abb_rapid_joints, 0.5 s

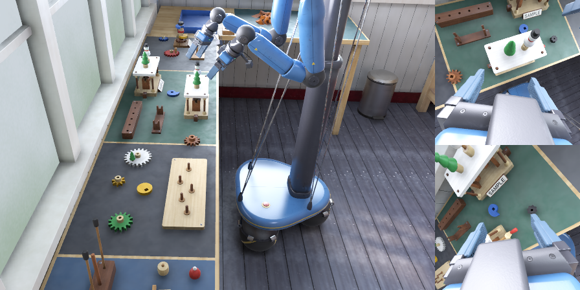R joints -8 -6 123 0 -87 39, 489 -158 995, 50 7 -87, -44 -84 -31, 94. L joints -6 -20 144 13 -93 -19, 380 132 1051, 48 -28 -83, -49 -87 0, 94. Torso joints 778. Base. Camera 398 1642 1774, -2 -80 -59, -100 0 3
T_ROB_R: MoveAbsJ [-8.1,-5.5,122.5,-0.2,-87.0,39.4], vmax, fine, tool0;
T_ROB_R: g_MoveTo 94.0;
T_ROB_L: MoveAbsJ [-6.4,-20.1,144.4,12.8,-92.7,-18.9], vmax, fine, tool0;
T_ROB_L: g_MoveTo 93.6;
Set_torso [778.4];
Set_base [0.0,0.0,0.0];

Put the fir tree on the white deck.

Stop;
